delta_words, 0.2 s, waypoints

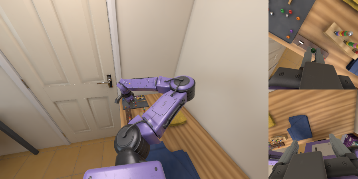R 299 140 -11, 0 100 0, 10 0 -99, 94. L -27 495 527, 19 97 14, 54 1 -84, 14. Base. Head 84 33. Camera 636, 0 55 84, 100 0 0

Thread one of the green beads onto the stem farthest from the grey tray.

R up 1 tipaway 0 L left 11 down 2 near 67 tipnear 1 cw 4 close 5 B500500500
